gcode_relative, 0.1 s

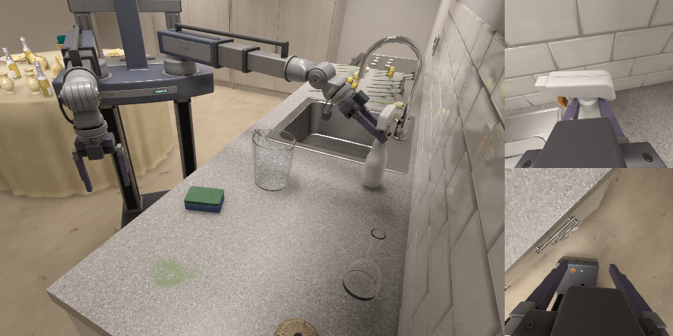R 612 -89 52, 0 0 -100, 0 -100 0, 80. L 743 641 163, 66 53 -53, 62 -78 0, 32. Camera 1315 77 519, -79 26 -55, 30 95 2

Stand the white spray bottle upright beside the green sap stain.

T2 G91 G1 X-0.9 Y-1.0 Z2.8 A0.3 B-0.6 C0.0 S24.6
